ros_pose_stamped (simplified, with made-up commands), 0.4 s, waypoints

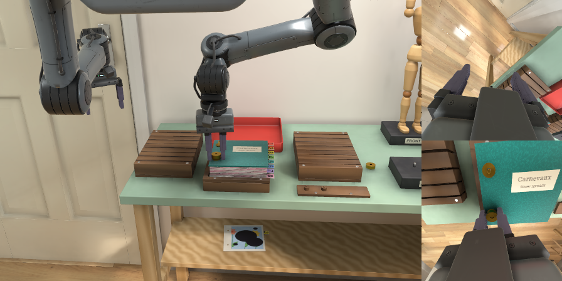R 218 -39 87, 0 0 -100, 13 -99 0, 25. L 410 334 147, 0 0 -100, 50 -87 0, 94. Base. Camera -773 -166 599, 90 13 -43, 12 -99 -4
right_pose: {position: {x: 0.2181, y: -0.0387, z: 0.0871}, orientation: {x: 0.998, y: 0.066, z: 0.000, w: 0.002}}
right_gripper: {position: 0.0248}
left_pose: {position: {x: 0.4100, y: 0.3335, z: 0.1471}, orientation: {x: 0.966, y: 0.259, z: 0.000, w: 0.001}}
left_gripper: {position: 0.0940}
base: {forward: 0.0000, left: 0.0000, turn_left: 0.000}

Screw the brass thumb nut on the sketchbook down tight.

right_pose: {position: {x: 0.2182, y: -0.0384, z: 0.0871}, orientation: {x: 0.998, y: 0.062, z: 0.002, w: 0.002}}
right_gripper: {position: 0.0398}
left_pose: {position: {x: 0.4101, y: 0.3332, z: 0.1468}, orientation: {x: 0.966, y: 0.259, z: 0.000, w: 0.001}}
